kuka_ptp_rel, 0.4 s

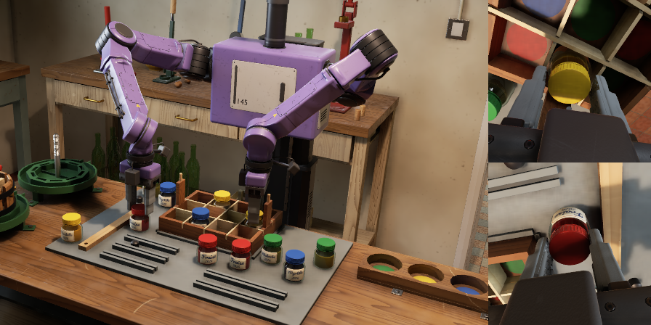R joints 114 30 46 93 93 69 -147, 530 -169 74, 0 0 -100, -4 -100 0, 43. L joints 127 22 38 113 -50 -56 3, 437 115 81, 0 0 -100, -98 -22 0, 51. Torso joints 743. Base. Camera 1813 606 789, -87 -34 -36, -38 92 6

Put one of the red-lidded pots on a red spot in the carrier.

R: PTP_REL {A1 5.94, A2 0.66, A3 1.48, A4 2.45, A5 1.49, A6 5.49, A7 -1.51}
R: GRIP(32.7)
L: PTP_REL {A1 6.86, A2 3.68, A3 2.22, A4 1.11, A5 8.13, A6 -7.71, A7 -1.97}
